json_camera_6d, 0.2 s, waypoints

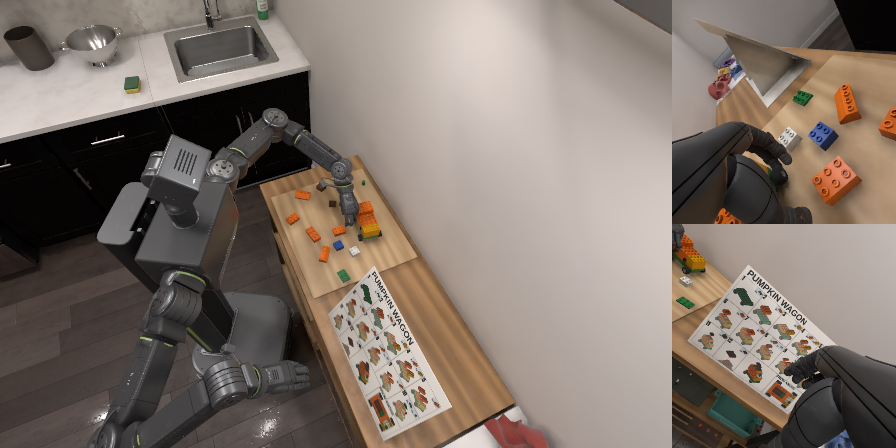R -125 363 855, -2 55 84, 94 -26 20, 81, tips 13 -10 103, 18 89 104, 3 90 105, -11 90 102, -24 88 86. L 38 -23 1408, -1 57 82, -32 -78 53, 44, tips 13 -12 104, 20 -67 105, 5 -68 105, -8 -34 55, -18 -33 50. Base. Camera 2068, 2 -55 -83
{"right": {"position": [-0.125, 0.363, 0.855], "rotation": [-0.330, -0.794, 0.511, 0.944, -0.264, 0.198], "gripper": 0.081, "thumb": [0.013, -0.010, 0.103], "index": [0.018, 0.089, 0.104], "middle": [0.003, 0.090, 0.105], "ring": [-0.011, 0.090, 0.102], "little": [-0.024, 0.088, 0.086]}, "left": {"position": [0.038, -0.023, 1.408], "rotation": [-0.948, 0.258, -0.187, -0.318, -0.784, 0.533], "gripper": 0.044, "thumb": [0.013, -0.012, 0.104], "index": [0.020, -0.067, 0.105], "middle": [0.005, -0.068, 0.105], "ring": [-0.008, -0.034, 0.055], "little": [-0.018, -0.033, 0.050]}, "base": [0.000, 0.000, 0.000]}

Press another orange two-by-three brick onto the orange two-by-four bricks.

{"right": {"position": [-0.124, 0.363, 0.856], "rotation": [-0.330, -0.793, 0.512, 0.944, -0.264, 0.198], "gripper": 0.081, "thumb": [0.013, -0.010, 0.103], "index": [0.018, 0.089, 0.104], "middle": [0.003, 0.090, 0.105], "ring": [-0.011, 0.090, 0.102], "little": [-0.024, 0.088, 0.086]}, "left": {"position": [0.015, 0.006, 1.422], "rotation": [-0.942, 0.268, -0.202, -0.335, -0.770, 0.543], "gripper": 0.044, "thumb": [0.013, -0.011, 0.104], "index": [0.020, -0.067, 0.105], "middle": [0.005, -0.068, 0.105], "ring": [-0.008, -0.034, 0.055], "little": [-0.018, -0.033, 0.050]}, "base": [0.000, 0.001, 0.000]}
